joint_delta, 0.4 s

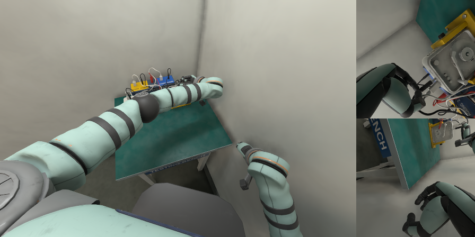R joints 2 15 -24 139 30 -118 20, 357 -197 869, 18 -49 -86, 83 54 -14, 12, tips 15 22 90, 15 57 92, 5 37 62. L joints 76 8 -66 46 41 -127 62, 630 151 959, -3 97 -25, -99 -1 11, 0, tips 15 -31 91, 16 -45 93, 6 -38 53. Torso joints 263. Base. Head 14 49. Camera 122 17 1380, 56 16 -81, 24 -97 -3

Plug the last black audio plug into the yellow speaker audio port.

R501500500499500500500501t500500500i500499500m500500500 L496503499502498502501500t501487493i503513491m500500500 B500500500
